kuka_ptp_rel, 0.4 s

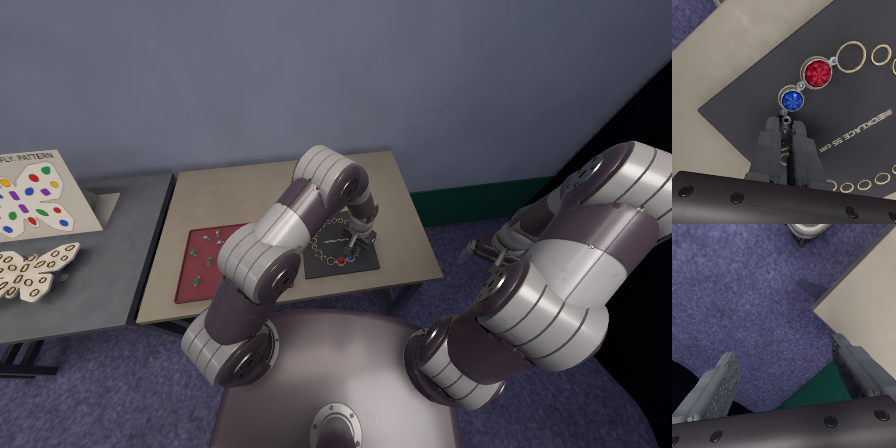R joints 37 17 28 109 0 26 -12, 326 -391 137, 0 0 -100, 43 91 0, 94. L joints -34 46 17 93 -1 25 1, 407 -40 49, 0 1 -100, 56 83 1, 13. Torso joints 747. Base. Camera 13 2 791, 55 4 -83, 7 -100 0

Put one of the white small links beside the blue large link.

R: PTP_REL {A1 0.04, A2 -0.01, A3 0.00, A4 0.01, A5 0.03, A6 -0.01, A7 -0.06}
L: PTP_REL {A1 0.03, A2 0.28, A3 -0.10, A4 -0.35, A5 1.33, A6 0.32, A7 -1.55}
L: GRIP(9.2)
